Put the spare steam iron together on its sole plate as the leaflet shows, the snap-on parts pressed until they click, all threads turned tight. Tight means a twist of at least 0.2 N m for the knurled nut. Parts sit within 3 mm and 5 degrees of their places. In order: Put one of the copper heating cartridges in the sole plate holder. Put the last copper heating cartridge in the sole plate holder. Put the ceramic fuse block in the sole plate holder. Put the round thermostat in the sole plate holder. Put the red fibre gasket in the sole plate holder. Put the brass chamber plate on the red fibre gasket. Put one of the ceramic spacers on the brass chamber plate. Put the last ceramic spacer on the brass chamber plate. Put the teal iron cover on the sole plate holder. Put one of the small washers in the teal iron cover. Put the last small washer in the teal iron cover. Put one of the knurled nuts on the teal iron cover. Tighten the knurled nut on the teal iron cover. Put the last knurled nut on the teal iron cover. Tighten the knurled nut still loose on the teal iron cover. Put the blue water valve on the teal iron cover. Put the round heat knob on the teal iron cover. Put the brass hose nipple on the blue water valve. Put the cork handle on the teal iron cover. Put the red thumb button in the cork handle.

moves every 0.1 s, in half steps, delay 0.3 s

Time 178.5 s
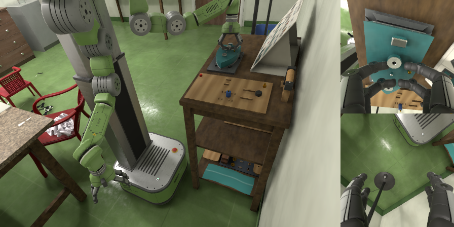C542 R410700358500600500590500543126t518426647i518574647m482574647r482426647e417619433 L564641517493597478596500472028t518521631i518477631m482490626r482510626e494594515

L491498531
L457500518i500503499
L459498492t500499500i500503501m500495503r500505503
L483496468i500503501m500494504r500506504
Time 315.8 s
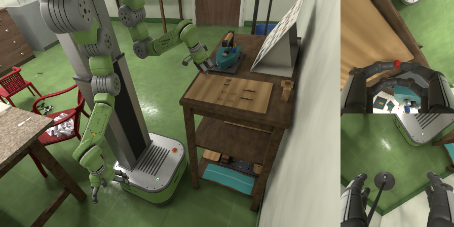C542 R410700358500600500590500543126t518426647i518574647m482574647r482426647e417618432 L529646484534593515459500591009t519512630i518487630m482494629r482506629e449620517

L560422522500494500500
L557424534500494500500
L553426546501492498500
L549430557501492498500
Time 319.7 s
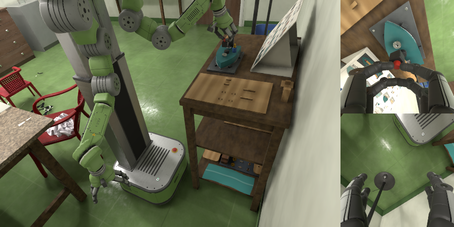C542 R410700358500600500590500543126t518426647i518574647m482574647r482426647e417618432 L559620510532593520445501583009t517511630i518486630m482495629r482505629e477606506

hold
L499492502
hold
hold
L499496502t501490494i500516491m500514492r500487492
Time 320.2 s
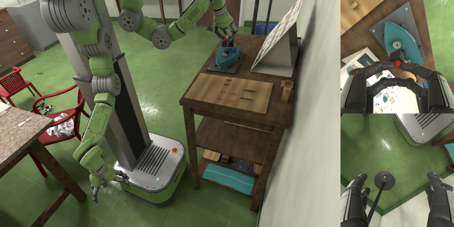C542 R410700358500600500590500543126t518426647i518574647m482574647r482426647e417618432 L558619510531593520445500583009t517511631i518486631m482495629r482505629e477605506

L499498502t500500499i500501500m500501500r500499500
Lt500501500i500499500m500499500r500501500
L499498502t500502500i500498500
L499498502t500502500i500498500m500499499r500501499
Lt500503499i500497499m500498499r500502499
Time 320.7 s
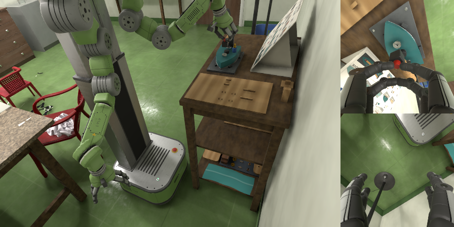C542 R410700358500600500590500543126t518426647i518574647m482574647r482426647e417618432 L558619510532593520445501583010t517512631i518486631m482494630r482506630e476605506

Lt500503500i500496500m500493500r500507500
Lt501501500i500498500m500493501r500507501
L497496501m500494501r500506501
Re500502500 L498484499t501505500i500495500m500491501r500509501e497480501
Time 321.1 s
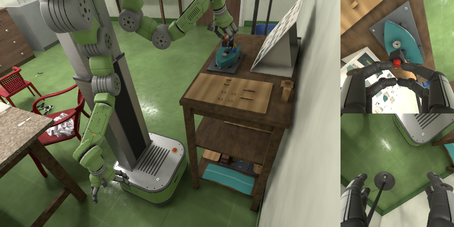C542 R410700358500600500590500543126t518426647i518574647m482574647r482426647e417618432 L559619510531593520445501583016t517515630i518483631m482492630r482508629e477605506

L501470494t500511500i500490499m500487500r500513500
L506462467t500512501m500488500r500512500
L513460439i500494500r500508500
L517466419t500503500
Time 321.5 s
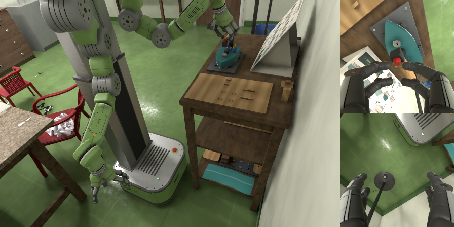C542 R410700358500600500590500543126t518426647i518574647m482574647r482426647e417618433 L559617510531593520445500583023t518518631i518479631m482482631r482518631e476604506

L521478407
L521488403
L521494403
L521500407
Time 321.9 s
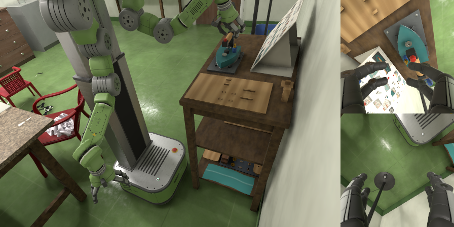C542 R410700358500600500590500543126t518426647i518574647m482574647r482426647e417618433 L562609496531593521444500583041t518528631i518472631m482473631r482527631e481596503

L517506414
L512512438
L508514463
L503510486
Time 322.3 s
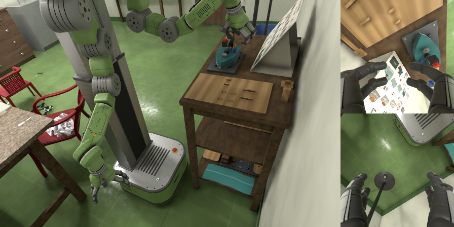C542 R410700358500600500590500543126t518426647i518574647m482574647r482426647e417618433 L567609476531593521444500583041t518528631i518472631m482472631r482528631e489593494

L499502497
hold
hold
hold
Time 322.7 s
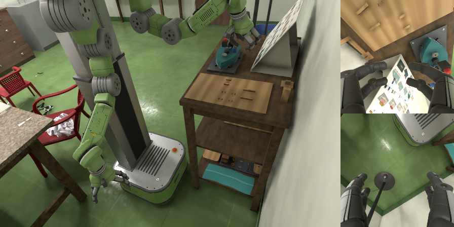C542 R410700358500600500590500544126t518426647i518574647m482574647r482426647e417618433 L569611468531593521444500583041t518528631i518472631m482472631r482528631e493593489

hold
hold
hold
hold
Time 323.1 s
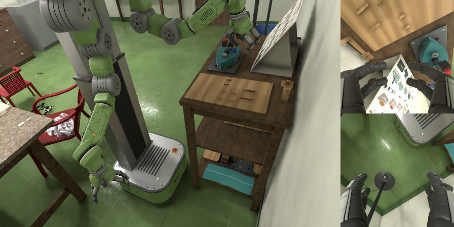C542 R410700358500600500590500543126t518426647i518574647m482574647r482426647e417618433 L568611468531593520445500583041t518528631i518472631m482472631r482528631e493594489

hold
hold
hold
hold
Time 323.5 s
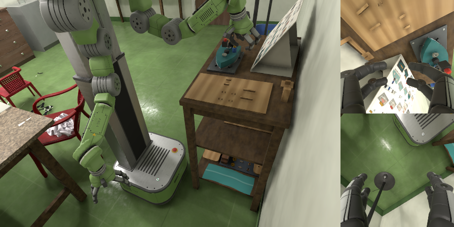C542 R410700358500600500590500543126t518426647i518574647m482574647r482426647e417618433 L568611468531593520445501583041t518528631i518472631m482472631r482528631e493594489

done
